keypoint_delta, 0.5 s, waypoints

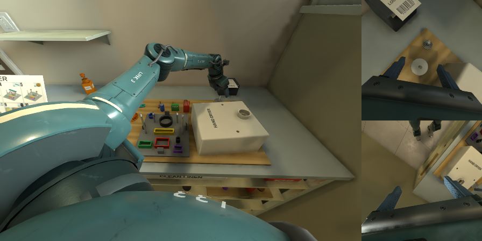R 347 51 92, 0 100 0, -74 0 67, 110. L 238 358 632, 44 87 24, 48 -1 -88, 82. Base. Head 42 43. Camera 485, 0 68 73, 100 0 0

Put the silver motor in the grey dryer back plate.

R500500500 L499564498 B500500500 E500500
